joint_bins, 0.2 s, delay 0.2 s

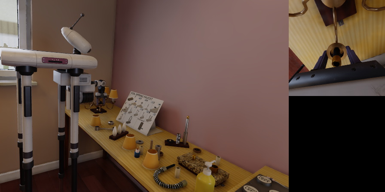R joints -97 94 90 88 88 89 107, 586 458 133, 1 3 -100, 99 -14 1, 57. Torso joints 667. Base. Camera -281 -1355 637, 61 77 -19, 79 -61 9

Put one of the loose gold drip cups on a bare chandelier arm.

128 128 128 128 128 128 128 162 128 128 128 128
